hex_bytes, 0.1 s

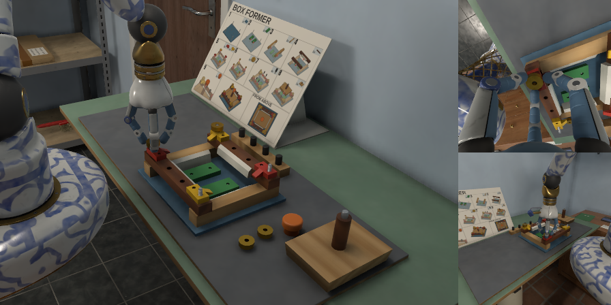R -147 508 896, -1 100 0, 95 1 -32, 30, tips 0 -22 145, 19 14 146, -21 13 146. Base. Camera 609, 2 51 86, 100 -3 0

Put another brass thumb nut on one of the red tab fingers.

8037FC7FA7FE7F6561CCA800800800800800800800800800800800800
